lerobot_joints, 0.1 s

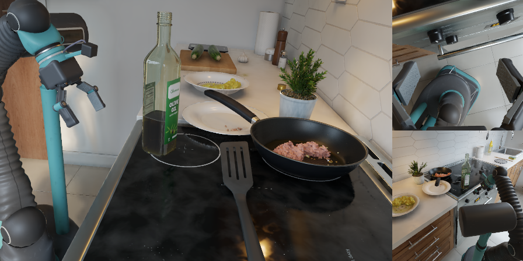R joints -10 -24 83 11 91 -19, 335 97 962, 46 28 -84, 53 -85 0, 96. Torso joints 67. Camera 984 -213 1250, -65 65 -40, 68 73 8
{"j1.pos": -10.3, "j2.pos": -24.3, "j3.pos": 82.6, "j4.pos": 11.5, "j5.pos": 90.9, "j6.pos": -18.5, "grip.pos": 100, "t1.pos": 66.8}

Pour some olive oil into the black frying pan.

{"j1.pos": -12.7, "j2.pos": -24.0, "j3.pos": 81.7, "j4.pos": 10.2, "j5.pos": 87.4, "j6.pos": -15.3, "grip.pos": 100, "t1.pos": 66.8}
